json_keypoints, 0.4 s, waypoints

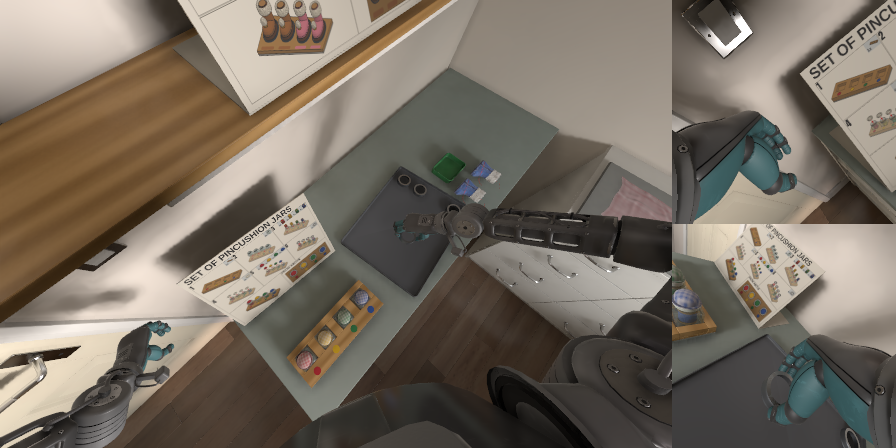R 362 -333 137, 1 -1 -100, 64 77 0, 50, tips 15 13 124, 24 78 125, 6 79 125, -10 43 56. L 296 429 209, 0 2 -100, -96 -28 -1, 29, tips 15 -25 124, 24 -69 125, 6 -69 126, -10 -40 66. Base. Head -19 69. Camera 213 -18 872, 34 -12 -93, -33 -94 0
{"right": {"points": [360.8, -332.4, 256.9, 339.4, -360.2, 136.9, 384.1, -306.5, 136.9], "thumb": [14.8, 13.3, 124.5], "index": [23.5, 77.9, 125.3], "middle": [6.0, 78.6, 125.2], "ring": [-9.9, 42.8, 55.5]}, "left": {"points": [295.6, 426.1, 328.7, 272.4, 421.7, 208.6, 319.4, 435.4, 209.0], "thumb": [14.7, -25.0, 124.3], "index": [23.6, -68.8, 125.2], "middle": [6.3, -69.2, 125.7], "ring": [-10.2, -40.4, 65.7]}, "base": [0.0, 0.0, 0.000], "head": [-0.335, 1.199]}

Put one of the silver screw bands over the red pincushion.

{"right": {"points": [288.8, -200.2, 256.5, 282.5, -227.6, 136.5, 296.1, -173.3, 136.4], "thumb": [15.3, 29.2, 122.5], "index": [22.8, 70.0, 124.3], "middle": [6.0, 71.5, 123.1], "ring": [-9.8, 42.0, 56.1]}, "left": {"points": [295.5, 426.1, 328.8, 272.2, 421.6, 208.6, 319.6, 435.4, 209.0], "thumb": [14.6, -24.8, 124.4], "index": [23.4, -69.2, 125.9], "middle": [6.3, -69.4, 125.8], "ring": [-10.2, -40.4, 65.8]}, "base": [0.1, -0.1, 0.000], "head": [-0.334, 1.199]}
